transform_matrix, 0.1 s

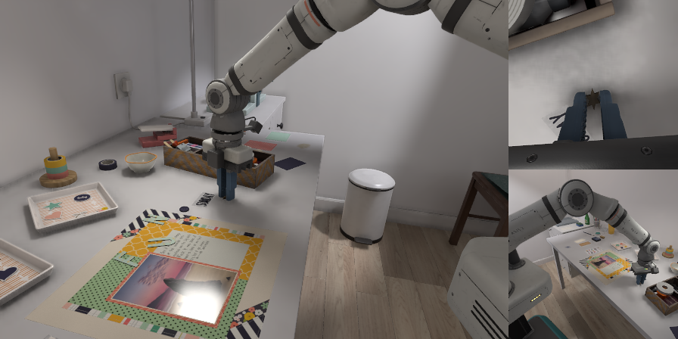R 472 535 752, 0 0 -100, -66 -75 0, 14. Camera -210 505 1106, 92 -4 -39, -3 -100 4
matrix: 0.754 -0.657 0.001 0.472 -0.657 -0.754 -0.003 0.535 0.003 0.002 -1.000 0.752; gripper: 0.014

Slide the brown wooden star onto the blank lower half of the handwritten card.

matrix: 0.753 -0.658 -0.002 0.471 -0.658 -0.753 -0.009 0.533 0.005 0.008 -1.000 0.747; gripper: 0.010
